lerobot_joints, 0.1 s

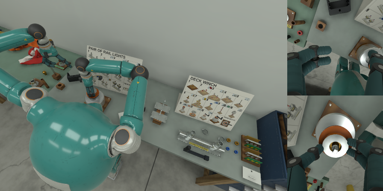R joints 114 16 -72 100 -80 88 72, 289 133 171, 1 1 -100, -81 -59 -1, 46, tips 0 -32 146, 12 31 146, -12 31 146. L joints 89 112 -55 124 -63 97 -26, 312 377 263, 0 0 -100, 42 -91 1, 77, tips 0 79 144, 12 -15 131, -12 -15 130. Torso joints 467. Base. Camera -119 -320 954, 54 14 -83, 37 -93 9
{"right_j1.pos": 114.1, "right_j2.pos": 16.4, "right_j3.pos": -71.9, "right_j4.pos": 100.4, "right_j5.pos": -80.0, "right_j6.pos": 88.3, "right_j7.pos": 72.1, "right_grip.pos": 36, "right_thumb_x.pos": 0.0, "right_thumb_y.pos": -32.1, "right_thumb_z.pos": 145.8, "right_index_x.pos": 11.5, "right_index_y.pos": 31.0, "right_index_z.pos": 146.3, "right_middle_x.pos": -11.5, "right_middle_y.pos": 30.7, "right_middle_z.pos": 146.1, "left_j1.pos": 89.0, "left_j2.pos": 111.7, "left_j3.pos": -55.4, "left_j4.pos": 124.4, "left_j5.pos": -62.7, "left_j6.pos": 96.8, "left_j7.pos": -26.1, "left_grip.pos": 61, "left_thumb_x.pos": 0.0, "left_thumb_y.pos": 79.1, "left_thumb_z.pos": 143.8, "left_index_x.pos": 11.5, "left_index_y.pos": -14.7, "left_index_z.pos": 130.6, "left_middle_x.pos": -11.5, "left_middle_y.pos": -15.0, "left_middle_z.pos": 130.3, "t1.pos": 467.3, "forward.pos": 0.0, "left.pos": 0.0, "turn_left.pos": 0.0}

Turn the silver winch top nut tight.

{"right_j1.pos": 115.4, "right_j2.pos": 16.8, "right_j3.pos": -73.2, "right_j4.pos": 100.3, "right_j5.pos": -78.6, "right_j6.pos": 86.7, "right_j7.pos": 98.6, "right_grip.pos": 25, "right_thumb_x.pos": 0.0, "right_thumb_y.pos": -26.4, "right_thumb_z.pos": 144.0, "right_index_x.pos": 11.5, "right_index_y.pos": 27.9, "right_index_z.pos": 145.6, "right_middle_x.pos": -11.5, "right_middle_y.pos": 27.7, "right_middle_z.pos": 145.5, "left_j1.pos": 89.0, "left_j2.pos": 111.8, "left_j3.pos": -55.4, "left_j4.pos": 124.4, "left_j5.pos": -62.6, "left_j6.pos": 96.8, "left_j7.pos": -26.1, "left_grip.pos": 61, "left_thumb_x.pos": 0.0, "left_thumb_y.pos": 79.0, "left_thumb_z.pos": 143.8, "left_index_x.pos": 11.5, "left_index_y.pos": -14.8, "left_index_z.pos": 130.6, "left_middle_x.pos": -11.5, "left_middle_y.pos": -15.1, "left_middle_z.pos": 130.2, "t1.pos": 467.3, "forward.pos": -0.1, "left.pos": 0.0, "turn_left.pos": 0.0}
